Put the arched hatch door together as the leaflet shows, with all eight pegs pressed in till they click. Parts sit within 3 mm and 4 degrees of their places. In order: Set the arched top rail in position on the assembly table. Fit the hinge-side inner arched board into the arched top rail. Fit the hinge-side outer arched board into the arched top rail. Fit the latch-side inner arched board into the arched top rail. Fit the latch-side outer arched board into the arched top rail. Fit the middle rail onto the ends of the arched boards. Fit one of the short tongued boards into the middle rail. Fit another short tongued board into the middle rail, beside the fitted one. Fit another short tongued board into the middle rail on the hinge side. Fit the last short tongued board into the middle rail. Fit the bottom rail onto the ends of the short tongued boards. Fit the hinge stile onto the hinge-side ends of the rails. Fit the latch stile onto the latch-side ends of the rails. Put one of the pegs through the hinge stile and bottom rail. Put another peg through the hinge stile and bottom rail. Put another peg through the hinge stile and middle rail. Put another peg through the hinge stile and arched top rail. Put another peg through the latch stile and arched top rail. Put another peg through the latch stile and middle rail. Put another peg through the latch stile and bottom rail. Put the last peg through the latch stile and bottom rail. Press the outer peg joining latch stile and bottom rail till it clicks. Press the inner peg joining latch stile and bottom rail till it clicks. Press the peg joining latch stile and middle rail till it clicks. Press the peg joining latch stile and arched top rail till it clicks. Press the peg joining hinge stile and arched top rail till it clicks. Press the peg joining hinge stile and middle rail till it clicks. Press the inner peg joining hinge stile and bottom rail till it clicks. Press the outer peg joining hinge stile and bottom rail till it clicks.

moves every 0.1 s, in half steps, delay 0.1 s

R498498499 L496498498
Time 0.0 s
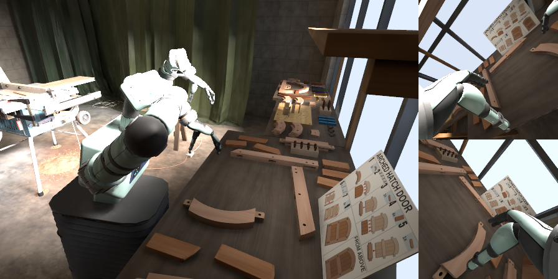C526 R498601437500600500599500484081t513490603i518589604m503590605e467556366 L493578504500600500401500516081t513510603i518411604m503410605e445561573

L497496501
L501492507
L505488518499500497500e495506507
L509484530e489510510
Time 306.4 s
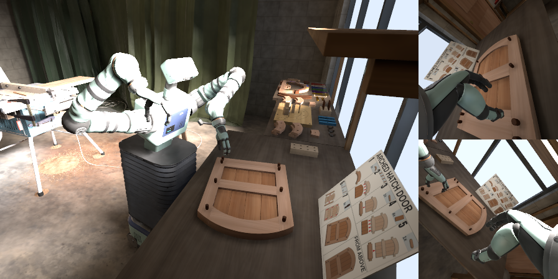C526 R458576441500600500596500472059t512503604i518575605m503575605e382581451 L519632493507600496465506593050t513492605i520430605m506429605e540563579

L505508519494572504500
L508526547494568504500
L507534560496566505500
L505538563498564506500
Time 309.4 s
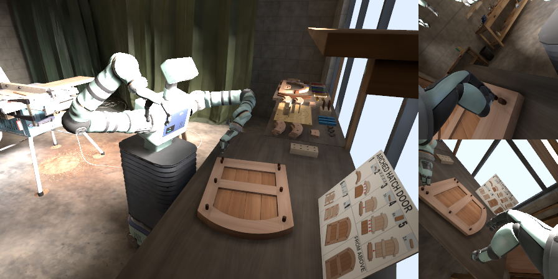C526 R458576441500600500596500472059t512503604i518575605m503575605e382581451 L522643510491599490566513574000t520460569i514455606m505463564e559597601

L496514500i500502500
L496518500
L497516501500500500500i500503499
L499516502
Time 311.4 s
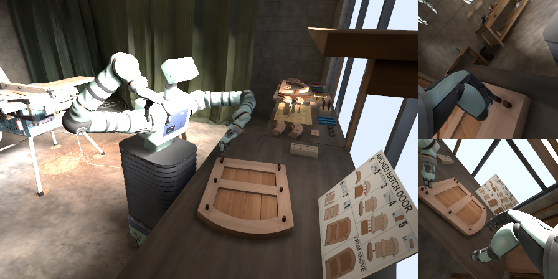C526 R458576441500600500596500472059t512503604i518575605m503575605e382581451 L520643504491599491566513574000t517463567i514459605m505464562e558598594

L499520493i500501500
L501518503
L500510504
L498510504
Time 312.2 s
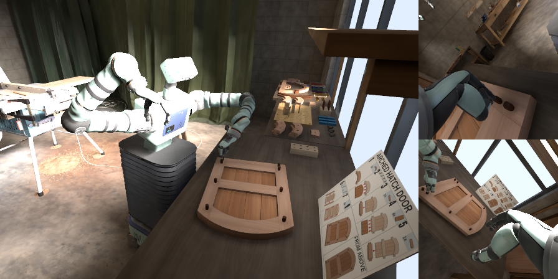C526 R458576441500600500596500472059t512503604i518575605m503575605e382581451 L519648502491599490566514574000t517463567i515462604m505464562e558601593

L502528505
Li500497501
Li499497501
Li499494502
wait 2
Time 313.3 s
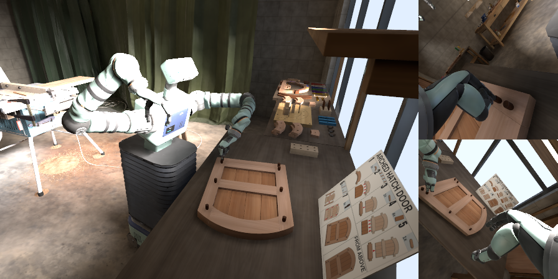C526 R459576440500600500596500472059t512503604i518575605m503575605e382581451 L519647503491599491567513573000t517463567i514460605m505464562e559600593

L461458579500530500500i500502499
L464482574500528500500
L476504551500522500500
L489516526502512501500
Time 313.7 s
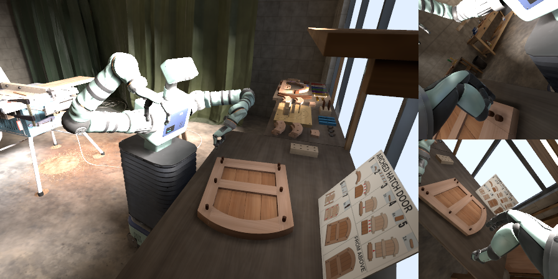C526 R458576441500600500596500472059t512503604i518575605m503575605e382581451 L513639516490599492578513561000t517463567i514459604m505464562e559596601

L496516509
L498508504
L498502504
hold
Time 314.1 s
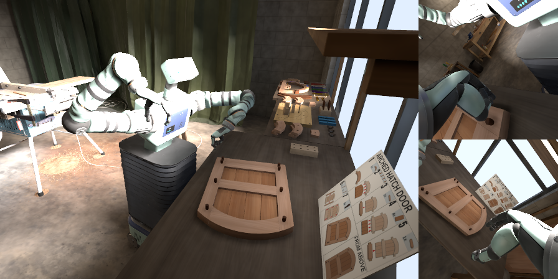C526 R458576441500600500596500472059t512503604i518575605m503575605e382581451 L511642519490599493581513557000t517463567i514459604m505464562e560599602

hold
hold
hold
B501500499
B508497492
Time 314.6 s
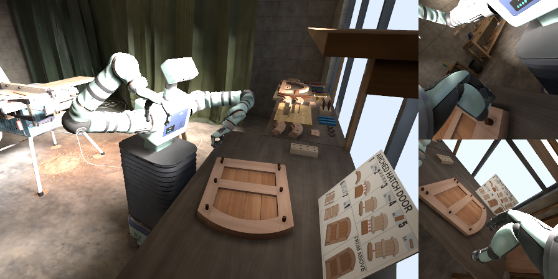C526 R458576441500600500596500472059t512503604i518575605m503575605e382581451 L511643519490599493581513557000t517463567i514459604m505464562e560599602

B520492478
B533486463
B543481452
B549478446
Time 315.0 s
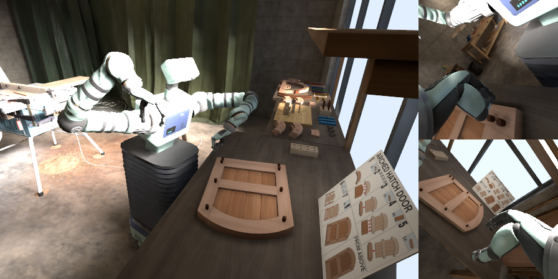C526 R454575434500600499594500466059t512503604i518575605m503575605e379581447 L512642508489599493585513551000t517463567i514459604m505464562e566599586

B551478445
B547479448
B539483457
B527488470
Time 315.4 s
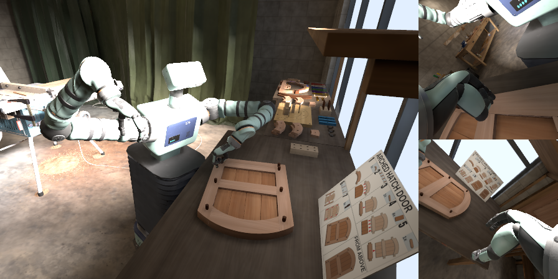C526 R443576408500600501587501451059t512503604i518575605m503575605e370581437 L512643473488599496592513537000t517463567i514459604m505464562e578599543

B514494484
hold
hold
hold
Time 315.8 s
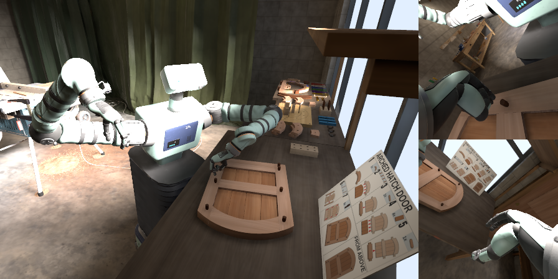C526 R437576401500600500584500446059t512503604i518575605m503575605e367581434 L510643462488599497594512531000t517463567i514459604m505464562e580598528

hold
hold
hold
hold
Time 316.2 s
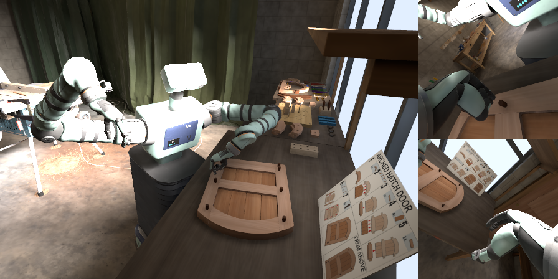C526 R437576401500600500584500446059t512503604i518575605m503575605e367581433 L510643462488599496594512531000t517463567i514459604m505464562e580599528

hold
hold
L501498503
L502498501
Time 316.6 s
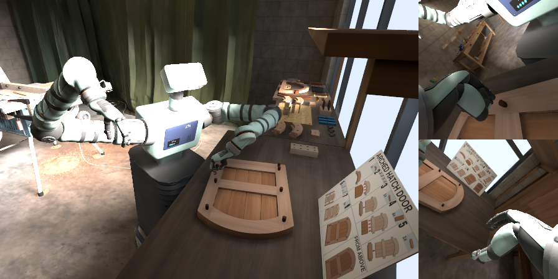C526 R437576402500600500584500446059t512503604i518575605m503575605e367581434 L510642462488599496594513531000t517463567i514459604m505464562e580599528

hold
hold
hold
L503508503497502501500
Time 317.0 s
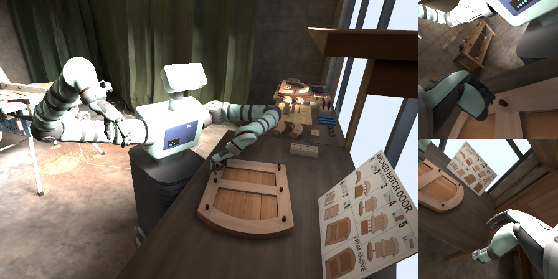C526 R437576402500600500584500446059t512503604i518575605m503575605e367581434 L510643462488599496594513531000t517463567i514459604m505464562e580599528

L504518502
L502520501
L502518501
L501516503
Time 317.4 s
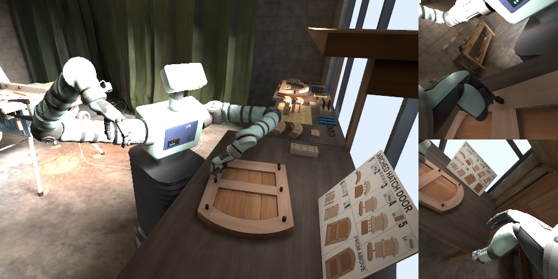C526 R437576402500600500584500446059t512503604i518575605m503575605e367581434 L511647462487599495594513530000t517463567i514459604m505464562e580602528

L499514502
L501518503i499497501
L503522503
L503524503i499497502
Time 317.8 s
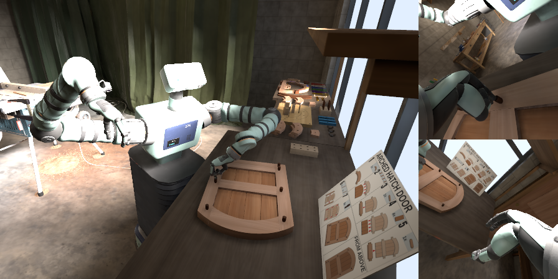C526 R437576402500600500584500446059t512503604i518575605m503575605e367581434 L510648462487599495594514531000t517463567i515461604m505464562e580603528

L503526503
Li500497501
Li500497501
hold
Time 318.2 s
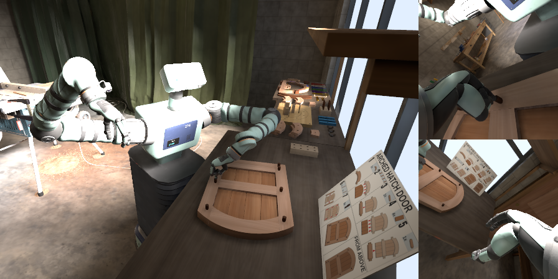C526 R437576402500600500584500446059t512503604i518575605m503575605e367581433 L510648462487599495594514531000t517463568i515463603m505464562e580603528

Li499497501
Li499496501
hold
L505522504i499495502
L505512504
L503498503i499495502
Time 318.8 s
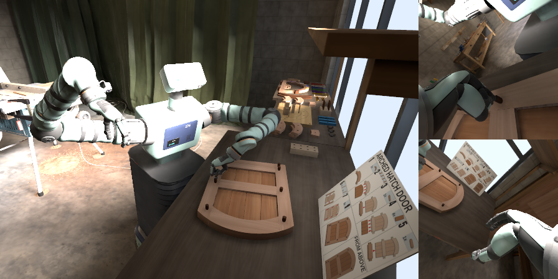C526 R437576402500600500584500446059t512503604i518575605m503575605e367581433 L511648462487599495594514531000t517464568i515462604m505464562e580603528

L499478497i499494502
L494458484
L485450450i500501500
L479458412e458482421
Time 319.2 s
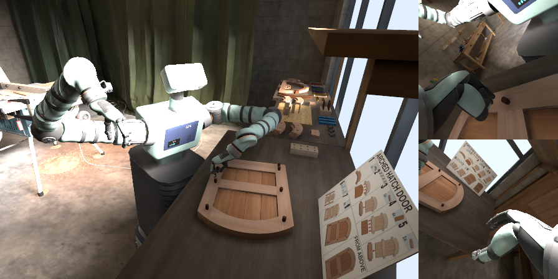C526 R437576402500600500584500446059t512503604i518575605m503575605e367581433 L510642458487599496594513531000t517463567i514456606m505464562e580601526

L475474387i501503499e442492403
L473490377e428508399
L473508381i500501500e422520405
L477518398e421532420
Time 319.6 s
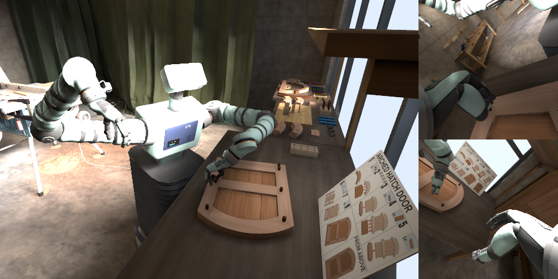C526 R437576402500600500584500446059t512503604i518575605m503575605e367581434 L504638433487599497594513530000t517463567i515460605m505464562e567599507

L485522435e444538447
L493522471e472530475
L500522491e489524491
L502520501
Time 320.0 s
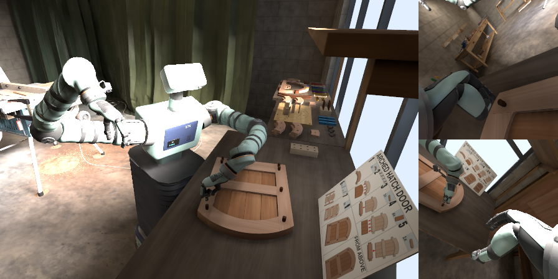C526 R437576402500600500584500446059t512503604i518575605m503575605e367581433 L501644420487599496594513530000t517463567i514460605m505464562e556605495

L501516503
L499512502
L499512502
L498514504
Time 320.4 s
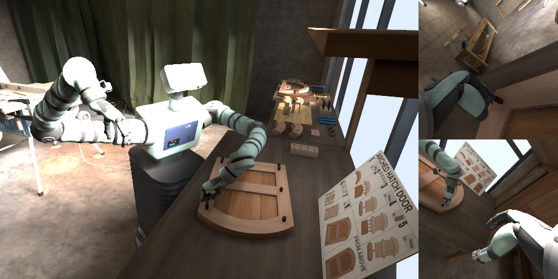C526 R437576402500600500584500446059t512503604i518575605m503575605e367581433 L501647420487599495594513530000t517463567i514460605m505464562e555608495

L500518504
L503522503
L503522503
Li500498501
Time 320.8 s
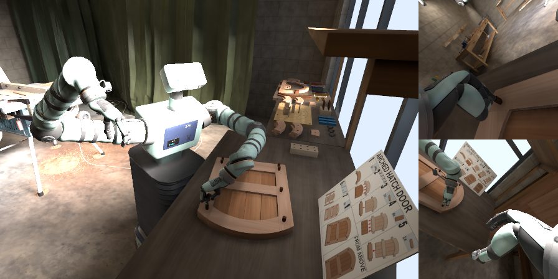C526 R437576402500600500584500446059t512503604i518575605m503575605e367581433 L501648420487599495594514531000t517463567i515461604m505464562e555609495

hold
hold
L503522503i499497501
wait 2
L501512503i499496501
L503498503
L506476502501496498500
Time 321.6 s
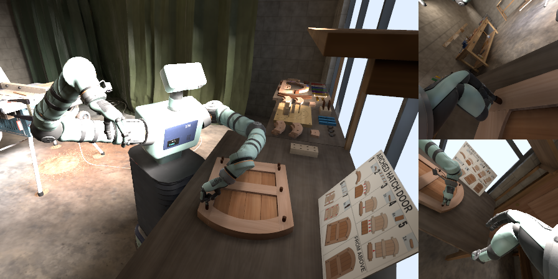C526 R437576402500600500584500446059t512503604i518575605m503575605e367581433 L501648420487599495594514531000t517463567i515461604m505464562e555609495

L513454501500490500500i499496501
L538448499500474500500i500498501
L563458495500456500500
L581474489500446500500i500499500e538466538
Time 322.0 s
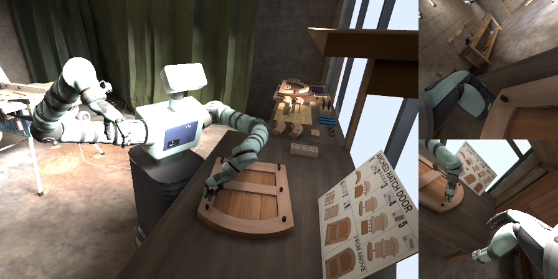C526 R437576402500600500584500446059t512503604i518575605m503575605e367581433 L506641419488599495591513540000t517463567i514460605m505464562e558604497

L590486485500440500500i500501500e534464541
L592492483500438500500
L590496485500438500500
L589498486498438499500
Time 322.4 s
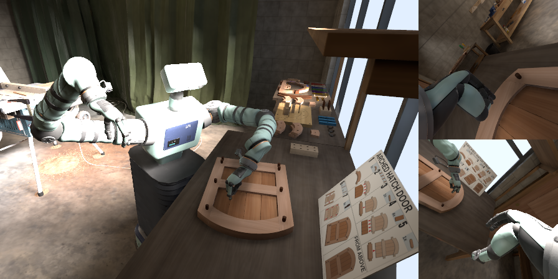C526 R437576402500600500584500446059t512503604i518575605m503575605e367581434 L525637415491599490565513575000t517463567i514459605m505464562e566596506

L591496487498438499500
L591496487500438500500
L590500485500436500500e488460502
L590506485498436499500
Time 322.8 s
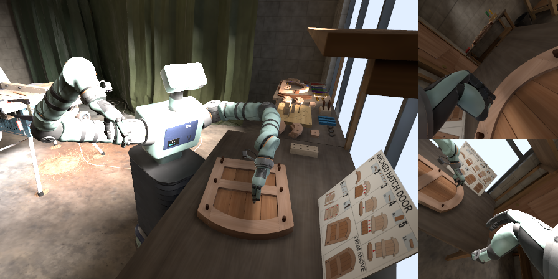C526 R437576402500600500584500446059t512503604i518575605m503575605e367581434 L545637412496599487523513596000t517463567i515460605m505464562e569589511

L587510486499440497500
L573516488501448498500
L556522492501460498500
L530526496501478498500
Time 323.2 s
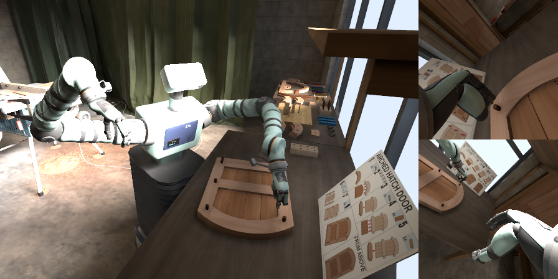C526 R437576402500600500584500446059t512503604i518575605m503575605e367581434 L563640408501599487479513597000t517463567i515460605m505464562e565584509

L511526500
L501520503
L498512504
L498512504
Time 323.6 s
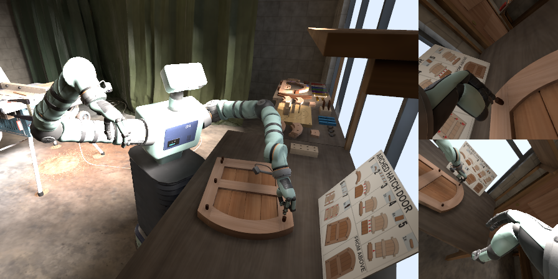C526 R437576402500600500584500446059t512503604i518575605m503575605e367581434 L568646407503599487470513594000t517463567i515460605m505464562e564586507

L498514504
L499514502
L498518504
L500520504
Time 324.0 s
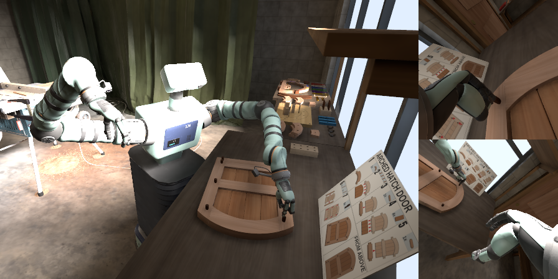C526 R437576402500600500584500446059t512503604i518575605m503575605e367581434 L567648407503599487470513594000t517463567i515461604m505464562e564587506

L501522503e495508491
Li500499500
hold
Li500499500
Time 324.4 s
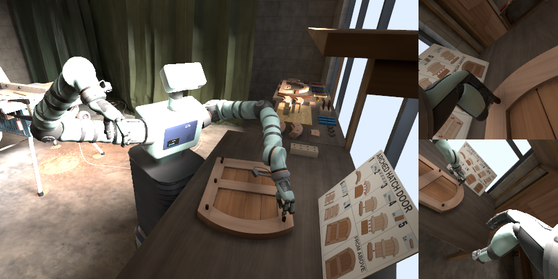C526 R437576402500600500584500446059t512503604i518575605m503575605e367581433 L567648407504599486470514594000t517463567i515461604m505464562e564587506

Li499497501
Li499496502
hold
Li500498501
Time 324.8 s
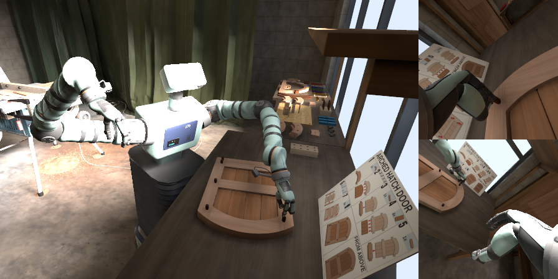C526 R437576402500600500584500446059t512503604i518575605m503575605e367581433 L567648407503599486470514594000t517463567i515461604m505464562e564587506

L501522503
L501520503
L501510503i499497501
L500498504
L502476512501502498500
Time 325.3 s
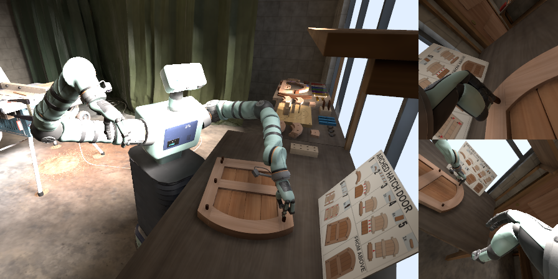C526 R437576402500600500584500446059t512503604i518575605m503575605e367581433 L568648407503599487470514594000t517463567i515461604m505464562e564587506

L505456524500508500500
L513448560500520500500i500501500
L520458598500532500500
L525476622500542500500
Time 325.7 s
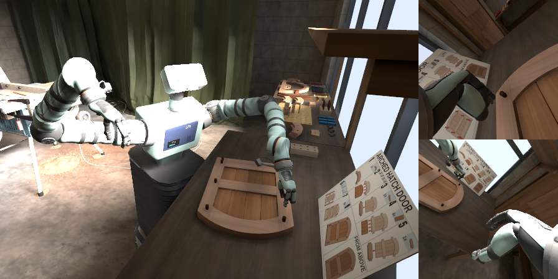C526 R437576402500600500584500446059t512503604i518575605m503575605e367581433 L570640415503599487480514597000t517463567i514459605m505464562e569583513

L528494630502546501500
L527510623502544501500
L524522606502540501500
L515524572501526503500
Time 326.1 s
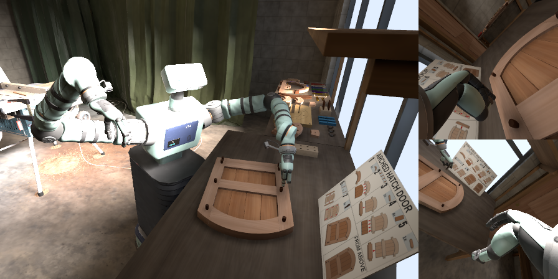C526 R437576402500600500584500446059t512503604i518575605m503575605e367581433 L576640441499599486512514598000t517463567i514460605m505464562e581586540

L506522535501512503500e506518520
L501522513502506501500
L500522504
L499518502
